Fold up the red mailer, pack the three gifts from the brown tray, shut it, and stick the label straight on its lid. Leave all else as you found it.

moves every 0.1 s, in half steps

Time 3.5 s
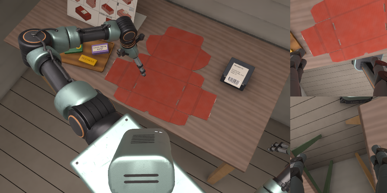C565 R623780305500600500432500573126t500425646i512574647m488574647e565735252 L470761410500600500568500427126t500575645i512426647m488426647e404675373

R500498498t500501500i500499500m500499500 L499496496t500499500i500501500m500501500
R500498500502504502500t500509500i500491500m500491500 L503498494500500498500t500491500i500509500m500509500
R499498504503512505500t500512500i500488500m500488500 L509500495503502496500t500488500i500512500m500512500
R501498508506526511500t500511500i500489500m500489500 L522502491505506493500t500489500i500511500m500511500
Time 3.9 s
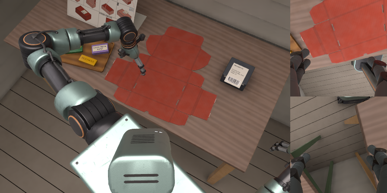C565 R623780306498600501436498577112t500435646i512564647m488564647e566734252 L471761410502600501567499426113t500566646i512436647m488436647e404677372

R502498514511542520500t500508499i500490499m500490499 L536504489506508489500t500491500i500511500m500511500
R503498521515554524500t500507500i500489500m500489500 L553510486506512485500t500493500i500511500m500511500
R505498523516560527500t500506500i500489500m500489500 L571514484509514479500t500494500i500511500m500511500
R502500525516560529500t500506500i500488500m500488500 L580516482511516477500t500494500i500511500m500511500
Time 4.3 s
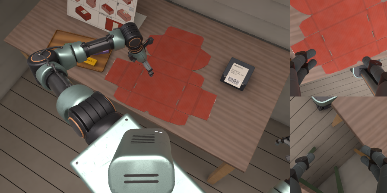C565 R623780312483598515472481594091t500443646i512552647m488552647e572732251 L484764408514599505560495420092t500557646i512448647m488448647e405694367

R500498524516562529500t500507500i500489500m500489500 L584516480514516476500t500494500i500511500m500511500
R500498524516562529500t500508500i500489500m500489500 L584518480514516476500t500493500i500511500m500511500
R501500522516562527500t500508500i500488500m500488500 L584518482512516475500t500492500i500511500m500511500
R501500522516562527500t500508500i500488500m500488500 L586518483512518474500t500491500i500512500m500512500
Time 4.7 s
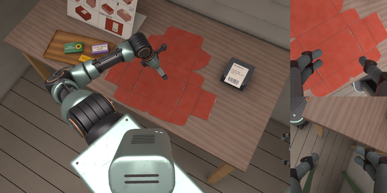C565 R623780317476592532513470594072t500451646i512540647m488540647e576731247 L499767405530595510551493414074t500550646i512459647m488459647e413715359

R499500522516562527500t500509500i500495500m500495500 L586518483512518474500t500491500i500506500m500506500
R498498524516562529500t500509500i500495500m500495500 L584518482512518475500t500491500i500505500m500505500
R498500524518562529500t500509500 L586518483512516475500t500491500i500504500m500504500
R498498526518562529500t500500499 L586518483514516474500t500500499i500502500m500502500
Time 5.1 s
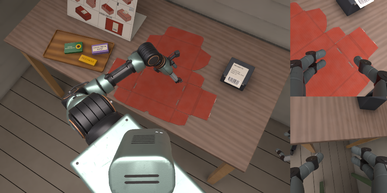C565 R624780324479580555563468571053t500462646i512532647m488532647e575733242 L520772401549586513537493407054t500538646i512467647m488467647e425729349

R498500524516562527500t500509498i500490498m500490498 L584520482512516474500t500491498i500510498m500510498
R496498524516562527500t500504500i500499500m500499500 L584518482512518475500t500496500i500501500m500501500
R496500526516562529500t500505500 L586520483512518475500t500495500
R496500526516560529500t500503500i500499500m500499500 L581518484512516475500t500496500i500501500m500501500
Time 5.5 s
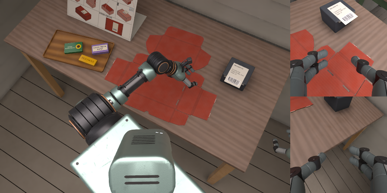C565 R624780330492570571592478533046t500466645i512530647m488530647e568737237 L538776397565575512524495403047t500534645i512470647m488470647e438738340

R496500528516562529500t500502500i500502500m500502500 L581520484512516475500t500498500i500499500m500499500
R496498528516562527500 L573516487511514477500i500499500m500499500
R496498526515558524500 L560514489509512481500
R495498519511546520500 L544508492506510487500
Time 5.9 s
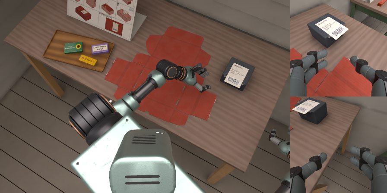C565 R624780335511563577599494491045t500468645i512531646m488531646e559741237 L553779395577563510514499401045t500532645i512470647m488470647e449742335

R496498514508532515500 L527504494505506491500
R499498508505518507500 L513500496
R498498502 L505500497
hold
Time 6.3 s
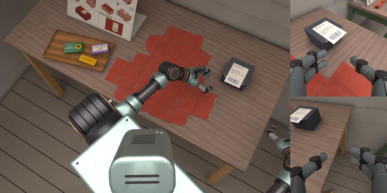C565 R623780337516561578598500480045t500468645i512531646m488531646e555742238 L556780395579561510512500401046t500532645i512469647m488469647e452742334

R498498498500500500500 L498498498
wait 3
R498496498
L496496497
R499496496
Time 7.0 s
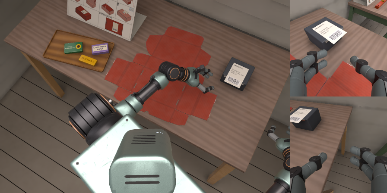C565 R623780337516561578598500479045t500468645i512531646m488531646e555742238 L555780394578561510512500401046t500532645i512469647m488469647e452742333

hold
hold
hold
B499504503
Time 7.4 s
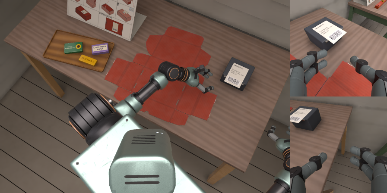C565 R623780337516561578598500480045t500468645i512531646m488531646e555742237 L555780394578561510512500401046t500532645i512469647m488469647e452742333

B498514510
B496528520
L491498503498502498500 B493542530
B491553538
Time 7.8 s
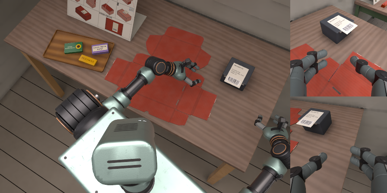C565 R609780353511561579599500486045t500468645i512531646m488531646e548742247 L537779406578561514518500402046t500532645i512469647m488469647e440742338

B490560542
R496496499500500500500 L496498499 B489564546
B488563546
B489557542
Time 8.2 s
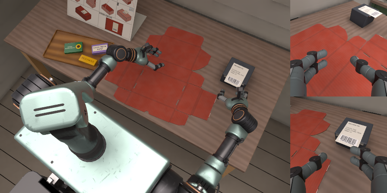C565 R573780384501561579600500499045t500468645i512531646m488531646e528742271 L495780428576561524530499405046t500532645i512469647m488469647e409742347

B491551537
B493540529
B496527520
B498514511
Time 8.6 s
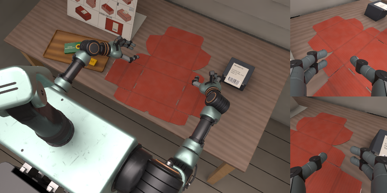C565 R550779400495561579600500506045t500468645i512531646m488531646e512742285 L469780437574561529537499407046t500532645i512469647m488469647e387742351

hold
hold
hold
hold
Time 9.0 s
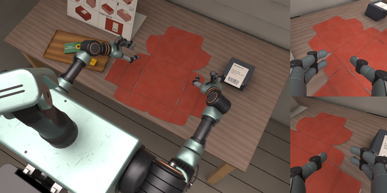C565 R551780400495561579600500507045t500468645i512531646m488531646e511742286 L470779437574561530537500407046t500532645i512469647m488469647e386742351

hold
hold
hold
hold
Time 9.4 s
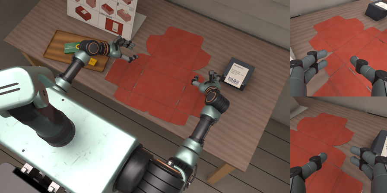C565 R550780400495561579600500507045t500468645i512531646m488531646e511742286 L469780437574561530537500407046t500532645i512469647m488469647e386742351

hold
hold
R498500498 L498500498
R498512498e502514502 L498512498e502514502
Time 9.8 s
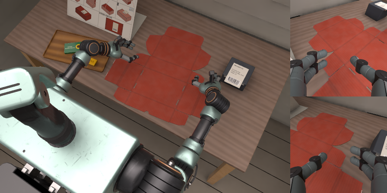C565 R550780400495561579600500507045t500468645i512531646m488531646e511742286 L469780437574561530537500407046t500532645i512469647m488469647e386742351

R498530498e502532502 L498530498e502532502
R500546498e502544502 L500546498e502544502
R500552500e502544502 L500552500e504546501
R500550500e502544502 L500550498e504544501
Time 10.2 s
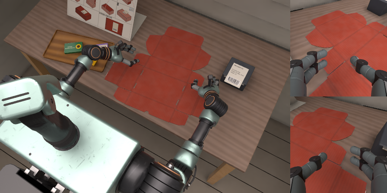C565 R550790400495561579600500507045t500468645i512531646m488531646e511750286 L469790437574561529537500407046t500532645i512469647m488469647e386750351

R498544498e500542502 L500544498e502544500
R498536498e500544500 L498536498e500544502
R500520498e502536500 L498520498e499536504
R500506498
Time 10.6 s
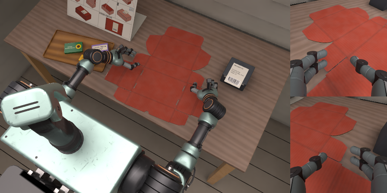C565 R550797400495561579600500507045t500468645i512531646m488531646e511758286 L469796437574561530537500407046t500532645i512469647m488469647e386758351

hold
hold
hold
hold
R496506501 L496504501
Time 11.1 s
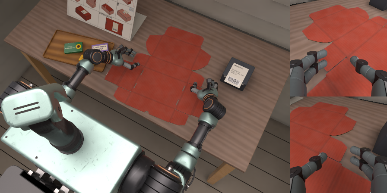C565 R550796400495561579600500507045t500468645i512531646m488531646e511759286 L469796437574561530537500407046t500532645i512469647m488469647e386759351

R491514505 L493514505
R484524510 L487524506500498500500
R482530511500498500500 L483532508
R487530506 L485532504
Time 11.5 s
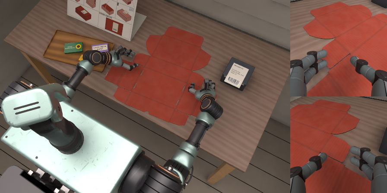C565 R548801402494561579600500507045t500468645i512531646m488531646e509759288 L467801438573561530538499408046t500532645i512469647m488469647e385759352

R492526501 L492528501
R496522497 L498520498
R499518496 L499516496
L499510496
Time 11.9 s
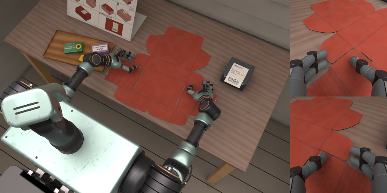C565 R547806402494561579600500508045t500468645i512531646m488530646e509758289 L466806439573561530538500408046t500532645i512469647m488469647e385758352

hold
R498506498
hold
R499506496
R495504491m500501501 L495504491
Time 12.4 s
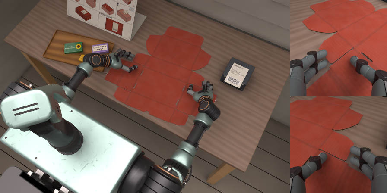C565 R547806402494560579600499508045t500468645i512531646m488530646e509758289 L466806439574560531538501408046t500532645i512469647m488469646e385759352

R492502485 L492502485
R490502474m500501501 L489500476
R489502464 L491500468
R487502450 L492500458
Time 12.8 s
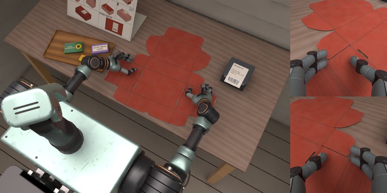C565 R545806397494561579600499508046t500468645i512531646m488533647e507760285 L464806434573561531538500408046t500532645i512469647m488468647e383759349

R487502435m500499500 L493502450
R485502423 L495502441
R485502415m500498499 L496502435m500502500
R485502413 L494502432
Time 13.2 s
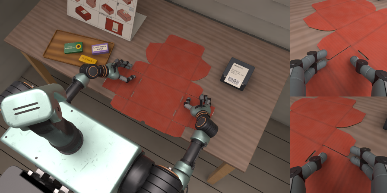C565 R542806384494561579600499508046t500468645i512531646m488532647e504762271 L463806425573561531538500408047t500532645i512469647m488467647e379760339

R485502413 L494502430
R485502415m500499500 L494502432m500503500
R483502412 L494502432
R484502421 L495502439
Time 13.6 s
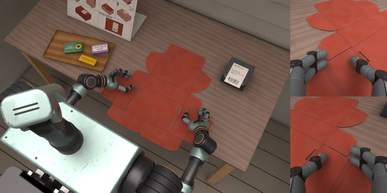C565 R539806365494561579600499508045t500468645i512531646m488531646e502760253 L462806410573561531538500408046t500532645i512469647m488468647e376760327

R486502433 L496500447m500503499
R491502452 L497502463m500503499
R493502469 L498502475
R496502485 Lm500502500
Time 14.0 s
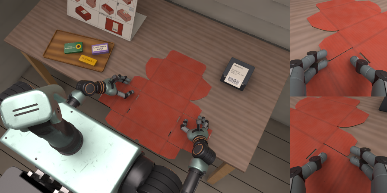C565 R537806357494561579600499508045t500468645i512531646m488531646e502757242 L461806403573561531538500408045t500532645i512469647m488470646e376759320

hold
L500500498
hold
R498500498 Lt500502500i500498500m500499500
R500490498t500504500i500497500m500497500 L500494500
R498476500t500510498i500492498m500492498 L502484500i500498500m500498500
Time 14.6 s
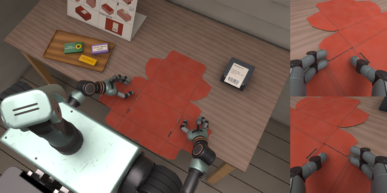C565 R537805357494561579600500508044t500469645i512531646m488530647e503757242 L461806403573561530538500408047t500533645i512468647m488469646e375759319

R482460499502490500500t500515496i500488497m500488497 L503466507
R460458494507476497500t500498500i500501500m500501500 L506454513498500500500m500498500
R431476486511458496500t500493502 L514458526482500497500
R408498480513446496500 L520470541465502493500
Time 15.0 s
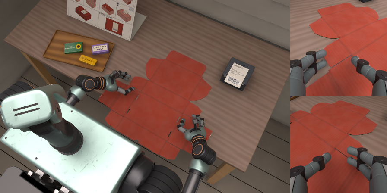C565 R532799356486559580598498519031t500476643i512524645m488524645e503756239 L463799405573561529538498408049t500534645i512467647m488468646e376759324

R398510479513442496500t500496501i500503501m500503501 L526482555455502491500
R394512478515440496500 L527486561451502491500
R404512479515444496500 L529490561449502488500
R420512482513452496500 L530490559451502489500
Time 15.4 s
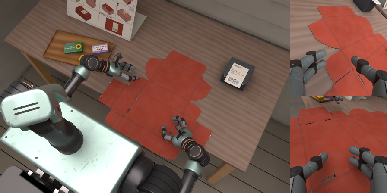C565 R510801352456553573583491556042t500470645i512529646m488529647e497757241 L468796415577563508536466413049t500534645i512467647m488467646e381759347

R445518488507468497500 L530488559451502491500
R471526494504484499500 L530490559451502491500
R488528496502494500500 L531500561459498492500
R497526495 L533510560466494495500
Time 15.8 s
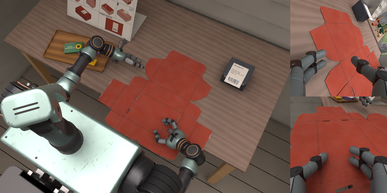C565 R500806350444550566570486570042t500470645i512529647m488529647e494758244 L476794429582555484531433432049t500534645i512467647m488467646e394753367

R501516496507500497500 L531516549478490501500
R499514494514500490500 L526518540485490504500
R499514492520500485500 L518518529491492503500
R499516492527500482500 L511512518496494501500
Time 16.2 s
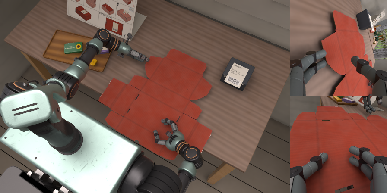C565 R500807350446546571569475568042t500470645i512529647m488529646e492757243 L481797438583552482535425444049t500534645i512467647m488467646e404746378

R499516494525500482500 L505506507
R499514494518502487500t500500501
R501512496509502491500
Rt500499501m500500501
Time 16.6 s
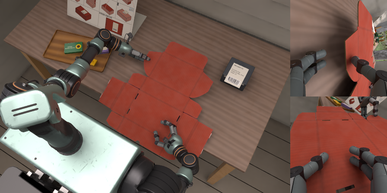C565 R499807349450539577566460563041t500471645i512529647m488530646e490756240 L482798439583553483536425444049t500534645i512467647m488467646e405746379

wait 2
Rt500498500
Rm500499500
Rt500497500 L502500502
Rt500497501
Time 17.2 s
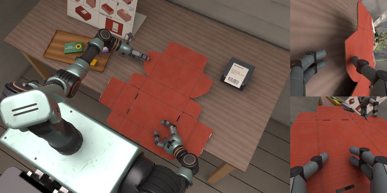C565 R499807349450539577566459563041t500471645i512529647m488529647e490756240 L482798439583553483536425444049t500534645i512467647m488467646e405745379

R502510498
hold
hold
L511498496
L522494487
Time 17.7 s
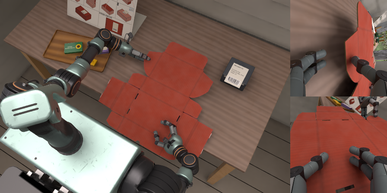C565 R499807349450539577566459563041t500471645i512529647m488529647e490756240 L482798440583553483536425444050t500534645i512467647m488467646e405745379

Rt500496501 L534492479
R502510498496500499500m500499500 L540492476
R502510500489500504500 L542490474
R504512501483502508500 L534488477
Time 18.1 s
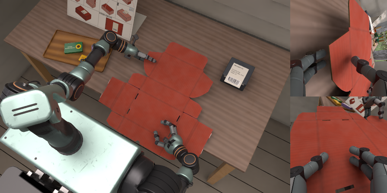C565 R499807349449540576566461564041t500471646i512529647m488529646e491756240 L490797435583553483536425444050t500534645i512467647m488467646e408747375

R504514503474502514500 L521484483502504500500
R504516503467500517500 L508484489506506499500
R504520503467500515500t500495501m500498501 L503484492506508499500
R502522500472502512500m500498501 L501486492506506499500
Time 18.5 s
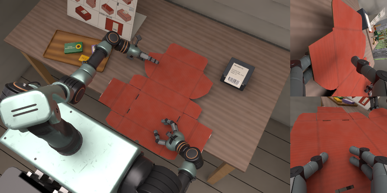C565 R500807350445546569569478569042t500470646i512529647m488529646e493758244 L493794432583553482534427441050t500534645i512466647m488467646e409749373

R500524498481502507500 L499482494506506499500
Rt500496500 L497480493507508497500i500502500
R499526494 L494470489511512496500
Rt500497500m500500502 L489460480517518496500i500503499
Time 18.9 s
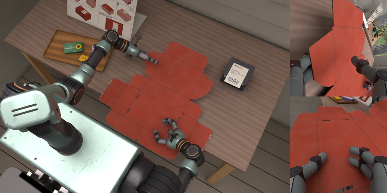C565 R500806351444548568570483570043t500468646i512529647m488528645e494758245 L492790430583553480529430435051t500534645i512465647m488467646e407750372

L479444466527526494500i500504499
Rt500502500i500498500m500500501 L467432453534534491500m500501500
Rt500506499i500495499m500497500 L457430439538536490500i500504500
Rt500509498i500494499m500496500 L452434430540536488500i500504500m500502500
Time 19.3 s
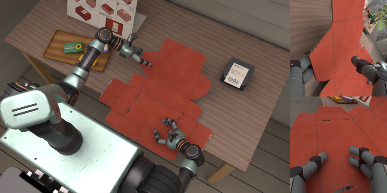C565 R500806350444548568570483570041t500469645i512528646m488528645e494758245 L485777421581553475510445417051t500534645i512466646m488465647e400753367

L449446422541532486500i500504500
Rt500504500i500499500m500496501 L447456419536528487500m500503500
Rt500499500i500501500m500498501 L446466413524518491500
Rt500498501i500503500m500499501 L447474411m500504499
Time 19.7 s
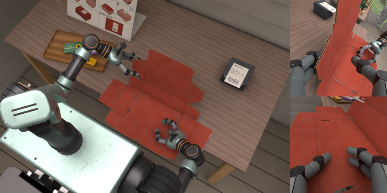C565 R500807351444548568570483570032t500476644i512524646m488528645e494758245 L474768404580553473490468406050t500534645i512469646m488464647e384757357

R499524492t500497501 L448488413i500499500m500505499
Rt500496501m500500501 L452498416i500498500m500506499
Ri500502501 L457510423m500506499
Rt500496501 L463516434i500498500m500506499
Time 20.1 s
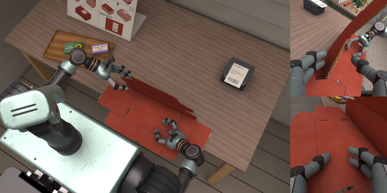C565 R500807350444548567570483570035t500475644i512527646m488527645e494758245 L463767387580553473489469406050t500534645i512468646m488465647e366755345

L473516453m500506499
Rt500496501 L484510471m500506499
Rm500501502 L494506485
L501502496m500505499
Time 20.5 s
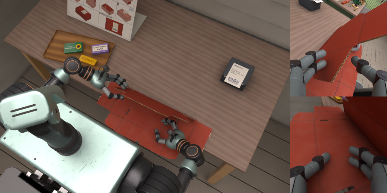C565 R500807350444548567570483570036t500475644i512528647m488527645e494758245 L459769380580553473489468406050t500534645i512467646m488467647e357752340

hold
hold
Rt500496501 L505500505504508499500t500509500i500491500m500495500
L511500510509516497500t500512500i500488500m500488500
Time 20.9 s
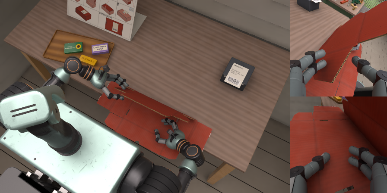C565 R500807350444548567570483570036t500475644i512528647m488527645e494758245 L459770380580553471485470406056t500538645i512464646m488466646e358752341

L519510523515532492500m500486500
L527524536520544489500m500487500
L530536543522550485500m500491499
L530544541521550483500
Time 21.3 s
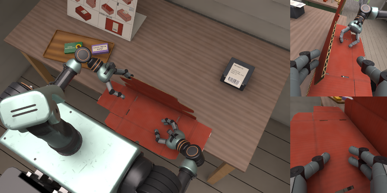C565 R500807350444548567570483570036t500474644i512528647m488527645e494758245 L464775387573551454455486412075t500546645i512456646m488451646e374757348

L529554535519546481500m500498500
L528564530517540480500m500501500
L521564521515530482500m500504501
L512562516513522482500
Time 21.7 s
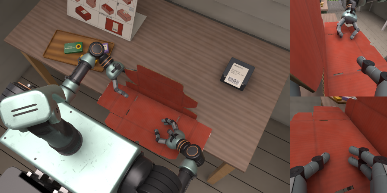C565 R500806350444548567570483570036t500474644i512528647m488527645e494758245 L468787392566546441432504426076t500546645i512454646m488452646e390758357

L504560511511514483500i500501501m500504501
L501558506508508485500
L504548501508496487500i500502501
L507540495508482489500i500504500
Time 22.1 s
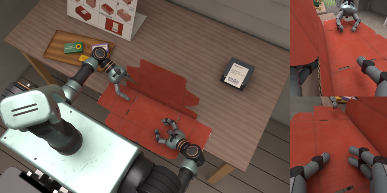C565 R500806350444548567570483570036t500474644i512528647m488526645e494758245 L469798393570542442432516428075t500546645i512452647m488455647e393757358

L510530489507466491500
L515522484507454491500i500505500
L515516480505450491500
L515514482503454492500i500505500
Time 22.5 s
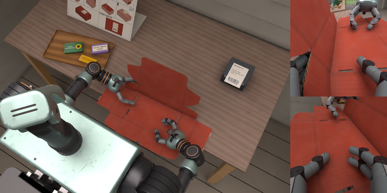C565 R500807350444548567570483570036t500474644i512528647m488527645e494758245 L472802391586539468457524413074t500546645i512454647m488455647e385760344

L510518487499468496500
L507522493496484499500
L507526497492494501500i500499500
L507530497490498502500i500498500
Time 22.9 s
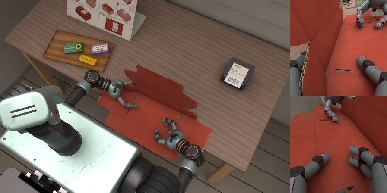C565 R500807350444548567570483570036t500474644i512528647m488528645e494758245 L472805389589539477467523408072t500546645i512458647m488455647e383761337

L504524501491498503500
L502530500493500503500i500498500
hold
L502526500t500502501
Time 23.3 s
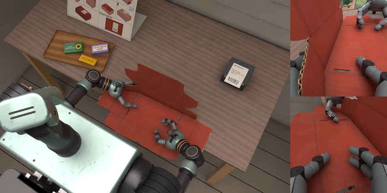C565 R500807350444548568570483570036t500474644i512528647m488528646e494758245 L473806389589538474466516407072t500544645i512455647m488455647e384761339

L502526500504498503500t500503501
hold
R503522496m500500501
R503512496t500495501i500502500m500501501 Lt500504501
